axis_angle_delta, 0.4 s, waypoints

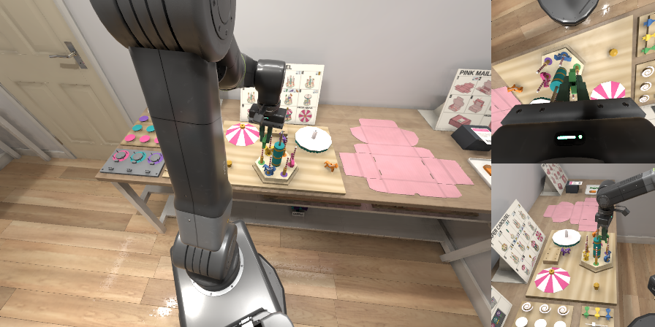R 338 -286 221, 0 0 -100, 65 76 0, 12. Camera -99 -30 685, 59 -24 -77, -38 -92 0

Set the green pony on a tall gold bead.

position: 3.9 0.2 -2.2; rotation: 0.02 -0.03 1.00 12.7; gripper: 0.9
